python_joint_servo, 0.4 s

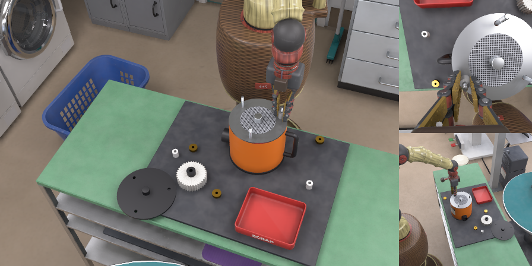R joints -6 1 32 100 0 46 23, 525 53 1052, 0 0 -100, -29 -96 0, 16. Torso joints 266. Base. Camera 1472 -16 2124, -62 -12 -78, -10 99 -7
arm.servo_j([-0.103, 0.018, 0.563, 1.743, 0.002, 0.809, 0.395])
arm.gripper.move(0.016)
torso.move(0.266)
base.move(0.000, 0.000, 0.000)

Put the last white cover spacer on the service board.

arm.servo_j([-0.103, 0.016, 0.561, 1.742, 0.002, 0.813, 0.395])
arm.gripper.move(0.001)
